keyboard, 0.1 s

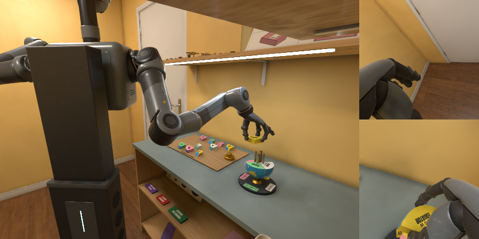R 326 291 779, -5 100 6, 98 4 21, 75, tips 16 29 123, 27 87 125, 6 153 101, -16 87 120. L -756 32 1134, 1 100 0, -6 0 -100, 96, tips 17 13 122, 29 -106 123, 6 -107 125, -18 -107 121. Base. Camera 495, 0 25 97, 100 1 0

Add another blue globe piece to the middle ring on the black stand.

R> d9 f2 s9 e6 x15
